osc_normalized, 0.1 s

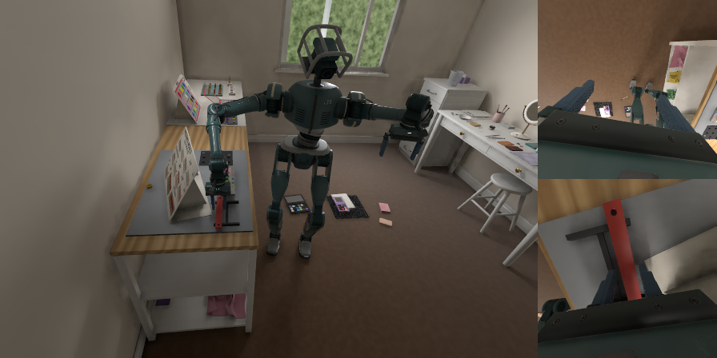R 543 -385 52, 16 5 -99, 24 -97 -1, 40. L 478 327 400, 0 0 -100, 0 -100 0, 110. Base. Camera 1451 -95 906, -81 -6 -59, -13 99 7

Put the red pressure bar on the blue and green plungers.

[0.005, 0.003, -0.033, 0.000, 0.000, 0.000, 0.27, 0.000, 0.000, 0.000, 0.000, 0.000, 0.000, -1.00, 0.000, 0.000, 0.000]
